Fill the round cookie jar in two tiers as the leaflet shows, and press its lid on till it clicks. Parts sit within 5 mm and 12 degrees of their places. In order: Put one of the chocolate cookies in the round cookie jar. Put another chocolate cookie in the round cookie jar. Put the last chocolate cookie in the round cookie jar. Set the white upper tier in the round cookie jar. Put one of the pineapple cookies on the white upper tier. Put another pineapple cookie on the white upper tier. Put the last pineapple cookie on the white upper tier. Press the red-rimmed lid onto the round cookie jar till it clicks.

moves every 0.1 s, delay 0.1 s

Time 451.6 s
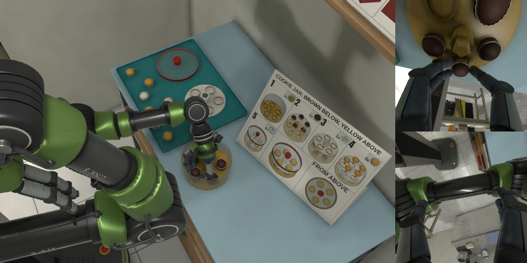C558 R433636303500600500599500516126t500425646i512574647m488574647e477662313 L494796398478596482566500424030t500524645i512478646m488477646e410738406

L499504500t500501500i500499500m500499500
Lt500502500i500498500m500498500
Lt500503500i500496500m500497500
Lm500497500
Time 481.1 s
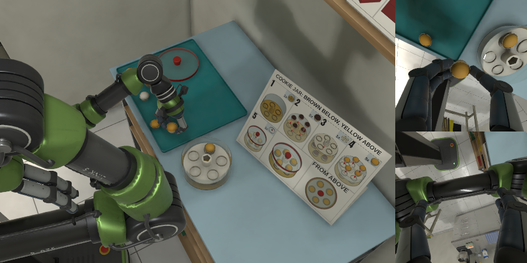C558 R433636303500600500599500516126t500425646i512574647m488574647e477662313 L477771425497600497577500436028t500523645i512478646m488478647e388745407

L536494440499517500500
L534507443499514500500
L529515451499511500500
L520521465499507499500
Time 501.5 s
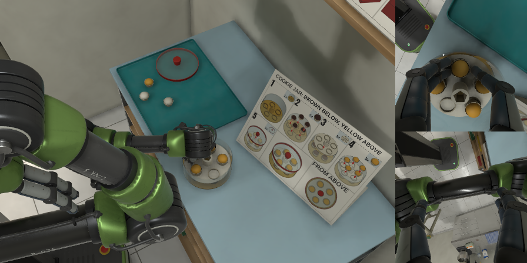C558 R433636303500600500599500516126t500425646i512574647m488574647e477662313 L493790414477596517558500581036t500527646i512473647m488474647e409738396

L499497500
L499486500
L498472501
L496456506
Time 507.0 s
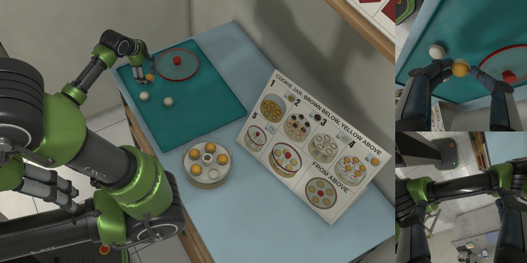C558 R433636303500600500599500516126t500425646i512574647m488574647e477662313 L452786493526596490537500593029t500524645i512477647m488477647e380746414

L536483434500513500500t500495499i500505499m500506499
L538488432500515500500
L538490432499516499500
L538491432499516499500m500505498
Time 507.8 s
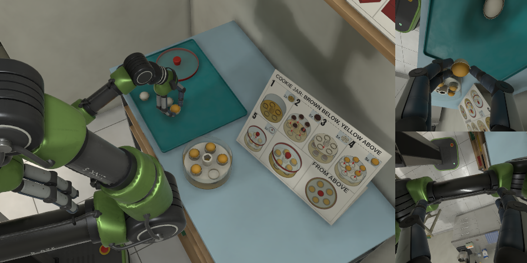C558 R433636303500600500599500516126t500425646i512574647m488574647e477662313 L479777448521596482567500575029t500524645i512478647m488477646e381747406

L538491431499517499500
L538492432499516499500
L538494432499516499500
L538496433500514500500
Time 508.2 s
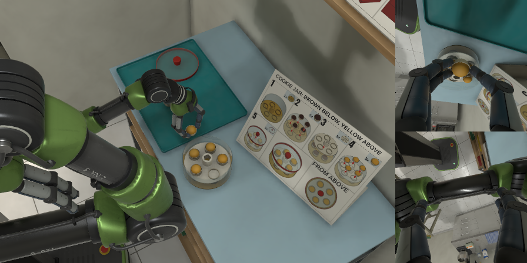C558 R433636303500600500599500516126t500425646i512574647m488574647e477662313 L492775424517596478580500560029t500524645i512478647m488477646e387746404

L535498436500512500500
L532500443500508500500
L525503455499505499500
L517506468
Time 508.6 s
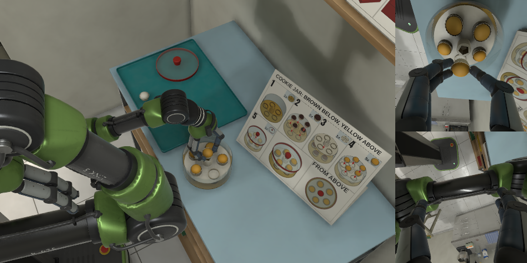C558 R433636303500600500599500516126t500425646i512574647m488574647e477662313 L505774403513596476587500549029t500524645i512478647m488477646e397743401

L509506481
Lt500496499i500503499m500504499
hold
hold
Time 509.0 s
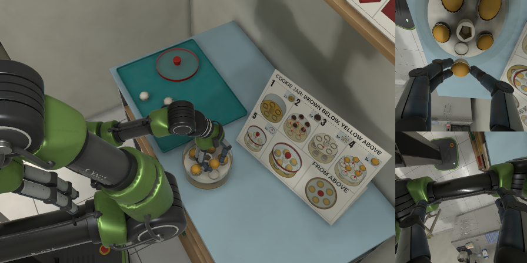C558 R433636303500600500599500516126t500425646i512574647m488574647e477662313 L509776396514596475588500548029t500524645i512478647m488477646e401742399

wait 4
L499499501
hold
hold
hold
L498512500
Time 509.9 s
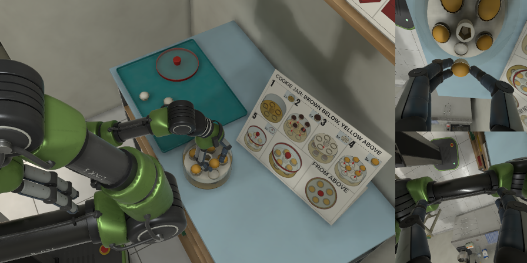C558 R433636303500600500599500516126t500425646i512574647m488574647e477662313 L509776396514596475588500548029t500524645i512478647m488477646e401742399

L498524500500499500500
L498531500
L499529500
L499523500
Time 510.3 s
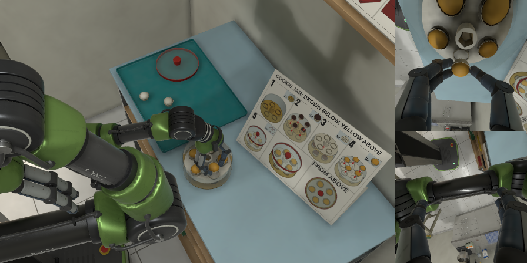C558 R433636303500600500599500516126t500425646i512574647m488574647e477662313 L509784396514596475588500548029t500524645i512478647m488477646e400742399

L499516500t500497499i500502499m500503499
L499509500t500499500i500501500m500501500
L499504500t500501500i500499500m500499500
Lt500502500i500498500m500498500
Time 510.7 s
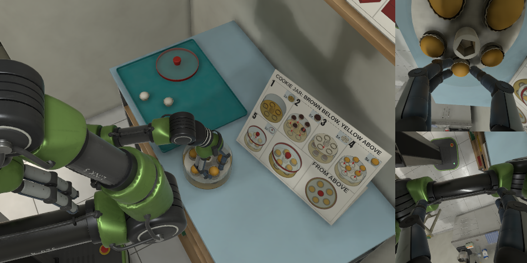C558 R433636303500600500599500516126t500425646i512574647m488574647e477662313 L509790396514596475588500548030t500525645i512477647m488477647e399743399

Lt500503500i500496500m500497500
L499500500t500503500m500497500
Li500497500m500497500
Li500498500
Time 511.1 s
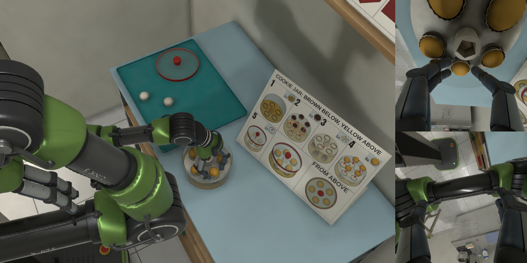C558 R433636303500600500599500516126t500425646i512574647m488574647e477662313 L509790396514596475588500548037t500528645i512474647m488474647e399743399

L499497500t500501500
L499485500
L498470501
L497455508
L494449519
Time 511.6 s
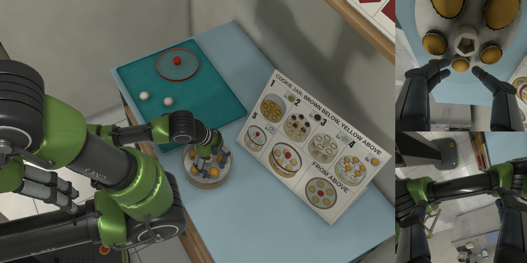C558 R433636303500600500599500516126t500425646i512574647m488574647e477662313 L508786397514596475588500548039t500529645i512472647m488472647e399743399

L489459540501497501500
L484476559502495502500t500502500i500498500m500498500
L481491572504492503500
L480499577505490503500
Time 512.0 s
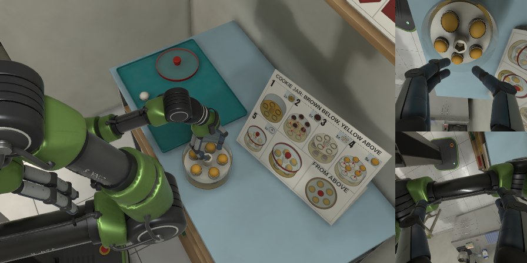C558 R433636303500600500599500516126t500425646i512574647m488574647e477662313 L505772408514596476586500551040t500529645i512472647m488472647e399742402

L480502578505488503500
L480504577505487504500
L480504577505486504500
L480503577505486504500
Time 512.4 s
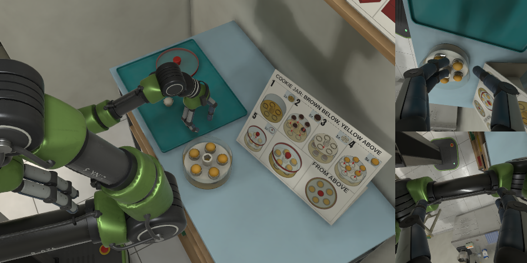C558 R433636303500600500599500516126t500425646i512574647m488574647e477662313 L498773435513598483579500562043t500531645i512470647m488470647e398742408

L480503577505487504500
L480503577505487504500
L480503577505487505500
L480504577505486505500
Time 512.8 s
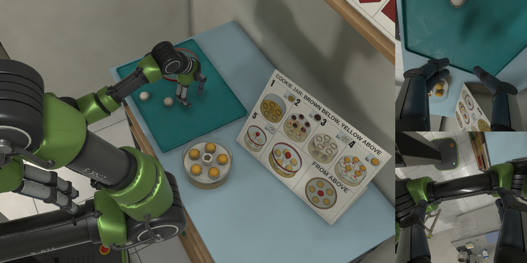C558 R433636303500600500599500516126t500425646i512574647m488574647e477662313 L492774462510599490568500574043t500531645i512470647m488470647e400741415

L481505576505486505500
L481506576505487505500
L481508576504488505500
L481509575504489505500
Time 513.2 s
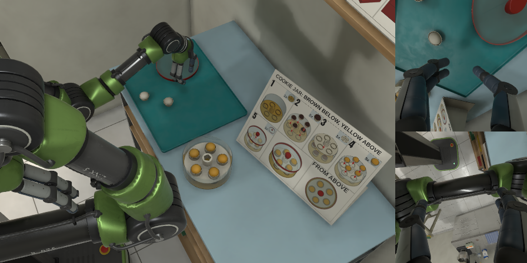C558 R433636303500600500599500516126t500425646i512574647m488574647e477662313 L485776489505600496555501584043t500531645i512470647m488470647e404736426

L482510570503491504500
L483510562503494502500
L487513547
L491515532501498500500
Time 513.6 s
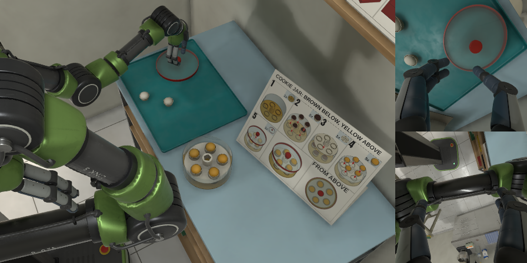C558 R433636303500600500599500516126t500425646i512574647m488574647e477662313 L478780515500600499545501589043t500531645i512470647m488470647e408729438

L495512516
hold
hold
hold
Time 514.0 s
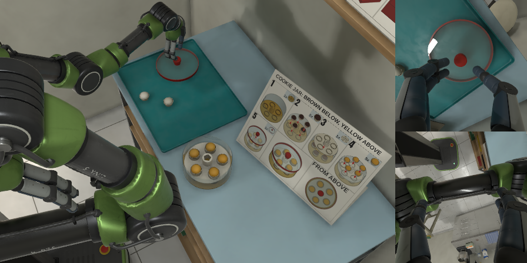C558 R433636303500600500599500516126t500425646i512574647m488574647e477662312 L476785523500600499543501590043t500531645i512470647m488470647e409725444

hold
hold
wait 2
L500498498
hold
